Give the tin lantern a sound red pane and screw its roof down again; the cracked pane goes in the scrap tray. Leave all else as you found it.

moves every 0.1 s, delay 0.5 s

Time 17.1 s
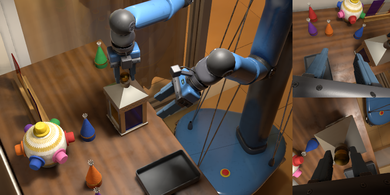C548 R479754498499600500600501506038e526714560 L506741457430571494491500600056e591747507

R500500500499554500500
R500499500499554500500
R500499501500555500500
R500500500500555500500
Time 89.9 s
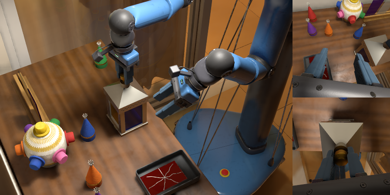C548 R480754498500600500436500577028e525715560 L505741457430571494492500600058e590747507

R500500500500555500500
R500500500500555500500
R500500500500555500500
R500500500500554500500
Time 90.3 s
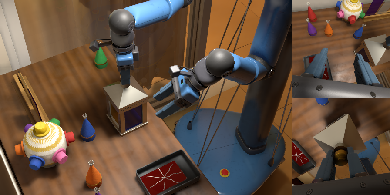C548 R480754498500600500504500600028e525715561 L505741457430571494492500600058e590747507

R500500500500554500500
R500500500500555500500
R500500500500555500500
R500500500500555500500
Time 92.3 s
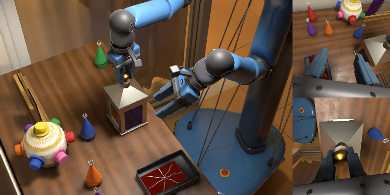C548 R479754498500600500408500462028e525715560 L505741457430571494492500600058e590747507

R500500500500505500500
hold
hold
R500500499500500500510
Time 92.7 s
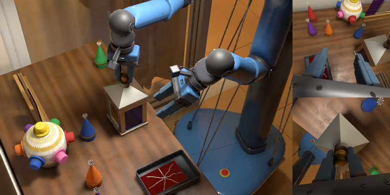C548 R480754498500600500405500530028e525715560 L505741457430571494492500600058e590747507

hold
hold
hold
hold
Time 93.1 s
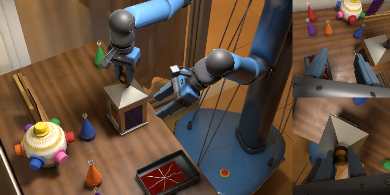C548 R480754498500600500408500540028e525715560 L505741457430571494492500600058e590747507

hold
R501499501500487500500
R501499501500465500500
R500500501500451500500
R500500500500446500500
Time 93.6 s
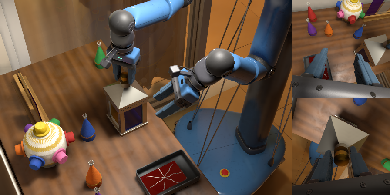C548 R479754498500600500408500540038e525714560 L505741457430571494492500600058e590747507

R500500500500445500500
R500500500500446500500
R500500500500446500500
R500499500500445500500
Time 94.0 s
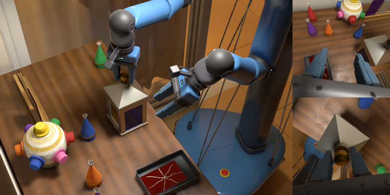C548 R480754498500600501400500506038e525715560 L505741457430571494492500600058e590747507

R500499500500445500500
R500500501500445500500
R500500500500445500500
R500499500500446500500
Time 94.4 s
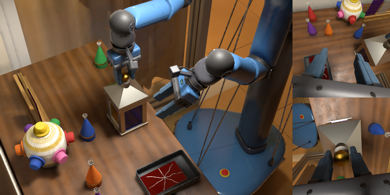C548 R480754498500600500428500431038e525715560 L505741457430571494492500600058e590747507

R500499500500446500500
R500500500500445500500
R501500500500445500500
R501499500500446500500
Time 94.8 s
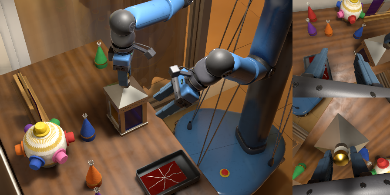C548 R480754498499600500504500400038e525715561 L505741457430571494492500600058e590747507

R500499500500446500500
R500500500500445500500
R500500500500445501500
R500500500500445501500
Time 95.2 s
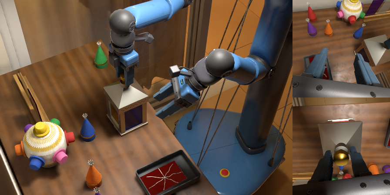C548 R479754498500600499576500435038e525715561 L505741457430571494492500600058e590747507

R500500500500446500500
R500499500500446500500
R500499501500445500500
R501500501500445500500
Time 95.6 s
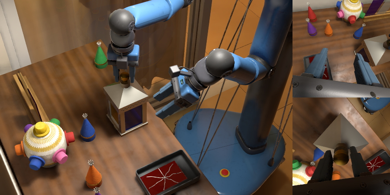C548 R480754498500600499599500513038e525715561 L505741457430571494492500600058e590747507

R501500500500446500500
R500500500500446501500
R500499500500445501500
R501500500500445500500
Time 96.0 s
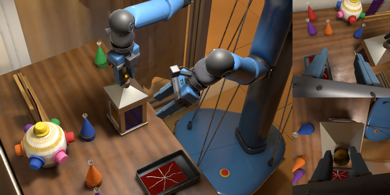C548 R479754498500600499548500588038e525715561 L505741457430571494492500600058e590747507

R500500500500458500500
R500500501500480500500
hold
hold
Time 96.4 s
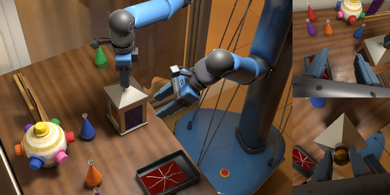C548 R479754498500600500478500597038e525715561 L505741457430571494492500600058e590747507

R500499500500500500461
hold
hold
R500500500
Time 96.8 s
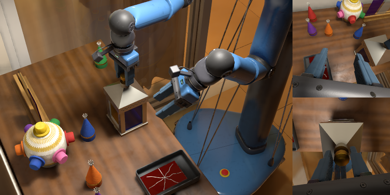C548 R480754498500600500434500575038e525715561 L505741457430571494492500600058e590747507

hold
hold
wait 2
R501500500500513500500
R501500500500535500500
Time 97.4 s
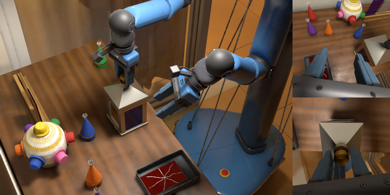C548 R480754498500600500434500575034e525715560 L505741457430571494492500600058e590747507

R501500500500549500500
R500500500500554500500
R500500500500555500500
R500500500500555500500
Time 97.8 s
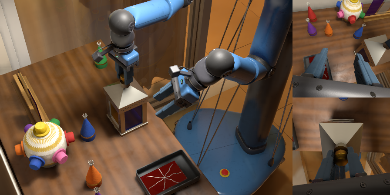C548 R479754498500600500440500580028e525715561 L505741457430571494492500600058e590747507

R500500500500554500500
R500500500500554500500
R500500500500555500500
R500500500500555500500
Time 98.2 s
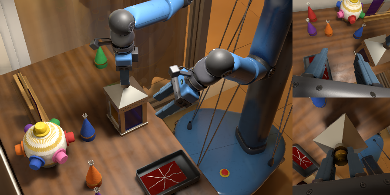C548 R479754498500600500515500599028e525715561 L505741457430571494492500600058e590747507

R500500500500555500500
R500500500500555500500
R500500500500554500500
R500500500500554500500
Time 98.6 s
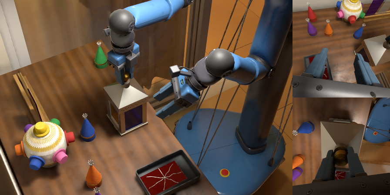C548 R479754498500600500583500556028e525715561 L505741457430571494492500600058e590747507

R500500500500555500500
R500500500500555500500
R500500500500555500500
R500500500500555500500
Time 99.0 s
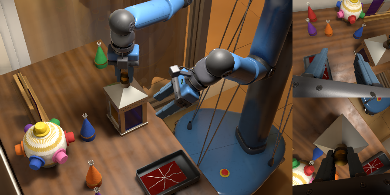C548 R479754498500600500597500476028e525715561 L505741457430571494492500600058e590747507

R500500500500555500500
R500500500500554500500
R500500500500554500500
R500500500500555500500
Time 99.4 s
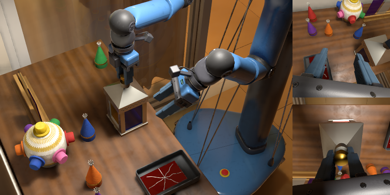C548 R480754498500600500547500412028e525715561 L505741457430571494492500600058e590747507

R500500500500555500500
R500500500500555500500
R500500500500554500500
R500500500500554500500
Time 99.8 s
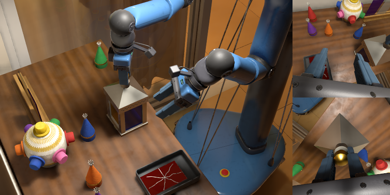C548 R480754498500600500467500406028e525715561 L505741457430571494492500600058e590747507

R500500500500555500500
R500500500500555500500
R500500500500542500500
R500500500500520500500
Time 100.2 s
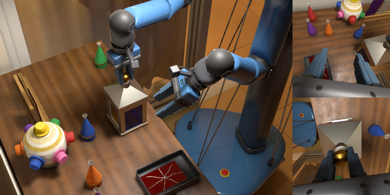C548 R480754498500600500408500461028e525715560 L505741457430571494492500600058e590747507

hold
hold
R501500500500500500510
hold
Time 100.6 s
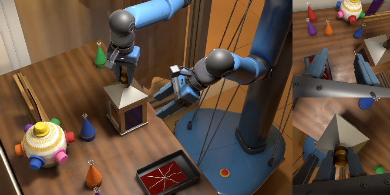C548 R479754498500600500406500535028e525715560 L505741457430571494492500600058e590747507

hold
hold
R500499500500496500500
R500499500500477500500
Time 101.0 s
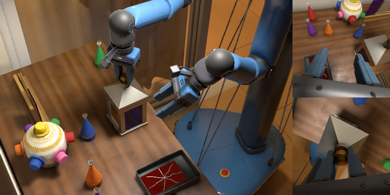C548 R479754498500600500408500540028e525715560 L505741457430571494492500600058e590747507

R500500500500456500500
R500500500500447500500
R500500500500446500500
R500500501500446500500
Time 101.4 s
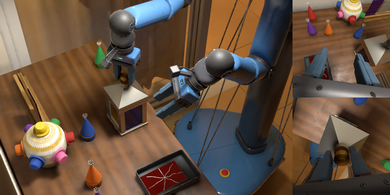C548 R480754498500600500406500533038e525715560 L505741457430571494492500600058e590747507

R500500501500445500500
R500499500500445500500
R500499500500445500500
R500499500500445500500
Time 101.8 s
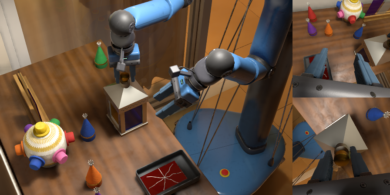C548 R480754498500600500406500466038e525715560 L505741457430571494492500600058e590747507

R500500500500446500500
R500500500500446500500
R500500500500445500500
R500499500500445500500
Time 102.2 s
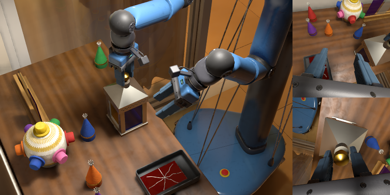C548 R480754498500600500473500404038e525715560 L505741457430571494492500600058e590747507

R500499500500446500500
R500500500500446500500
R501500500500445500500
R501500500500445500500
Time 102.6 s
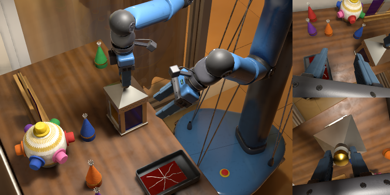C548 R479754498500600500544500410038e525715561 L505741457430571494492500600058e590747507

R500500500500446500500
R500499500500446501500
R500499501500445501500
R501500501500445500500
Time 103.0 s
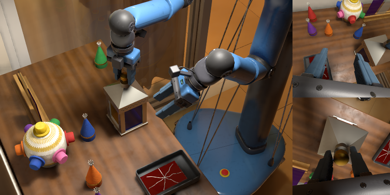C548 R480754498500600500596500472038e525715561 L505741457430571494492500600058e590747507

R500500500500446500500
R500500500500446500500
R500499500500445500500
R500499500500445500500
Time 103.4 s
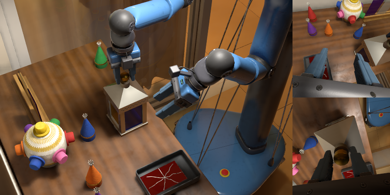C548 R480754498500600499585501552038e525715561 L505741457430571494492500600058e590747507

R500500500500445500500
R500500500500445500500
R500500500500450500500
R501500501500469500500
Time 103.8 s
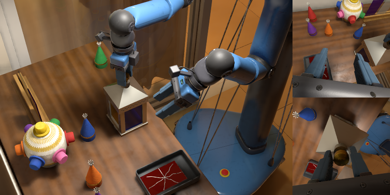C548 R480754498501600500519500598038e525715561 L505741457430571494492500600058e590747507

R501500501500489500500
hold
R500499500500500500461
hold
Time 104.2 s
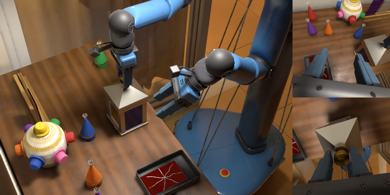C548 R479754498501600500442500582038e525714560 L505741457430571494492500600058e590747507

R500500500
hold
hold
hold
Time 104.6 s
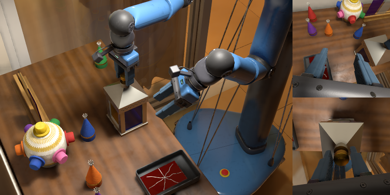C548 R480754498501600500434500575038e525715560 L505741457430571494492500600058e590747507

R500500500500504500500
R500500500500523500500
R500500500500544500500
R500500500500553500500
R500500500500554500500
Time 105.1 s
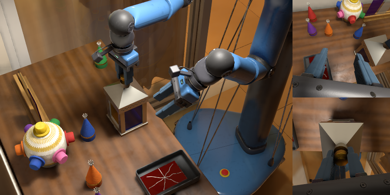C548 R479754498501600500435500576028e525715560 L505741457430571494492500600058e590747507

R500500500500554500500
R500500500500555500500
R500500500500555500500
R500500500500555500500
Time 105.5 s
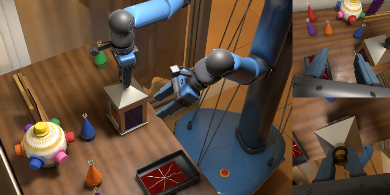C548 R479754498501600500494500600028e525715561 L505741457430571494492500600058e590747507

R500500500500555500500
R500500500500554500500
R500500500500554500500
R500500500500555500500
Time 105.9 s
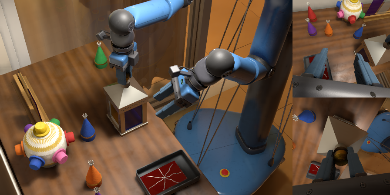C548 R479754498500600499570500571028e525715561 L505741457430571494492500600058e590747507

R500500500500555500500
R500500500500555500500
R500500500500555500500
R500500500500555500500
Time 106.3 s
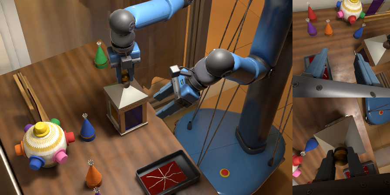C548 R479754498500600499600500496028e525715561 L505741457430571494492500600058e590747507

R500500500500554500500
R500500500500554500500
R500500500500555500500
R500500500500555500500
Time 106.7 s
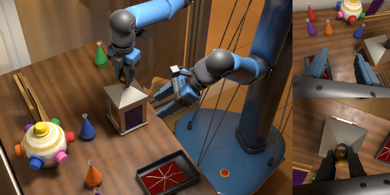C548 R479754498499600500572500430028e525715561 L505741457430571494492500600058e590747507

R500500500500555500500
R500500500500555500500
R500500500500554500500
R500500500500554500500
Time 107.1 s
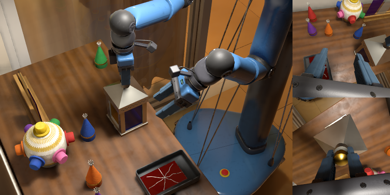C548 R479754498499600500497500400028e525715561 L505741457430571494492500600058e590747507

R500500500500555500500
R500500500500555500500
R500500500500555500500
R500500500500551500500
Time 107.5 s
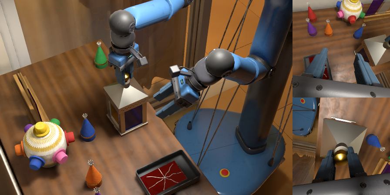C548 R480754498500600501424500435028e525715560 L505741457430571494492500600058e590747507

R500500500500531500500
R500500500500511500500
hold
hold
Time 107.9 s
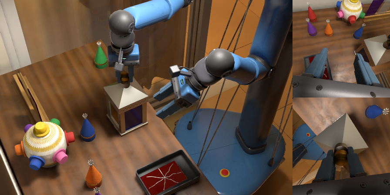C548 R480754498500600501401500513028e525715560 L505741457430571494492500600058e590747507

R500500500500500500510
hold
hold
hold
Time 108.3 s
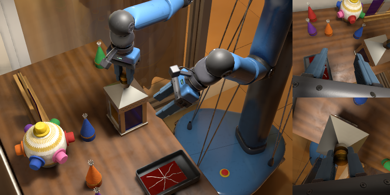C548 R479754498501600501408500540028e525715560 L505741457430571494492500600058e590747507

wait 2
R501500500500496500500
R501500500500477500500
R500499500500458500500
R500499500500449500500
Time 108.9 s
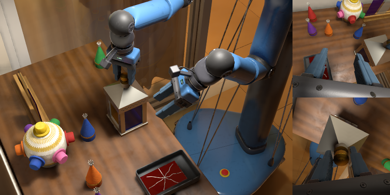C548 R479754498501600501408500540038e525715560 L505741457430571494492500600058e590747507

R500500500500448500500
R500500500500448500500
R500500501500447500500
R501500501500447500500
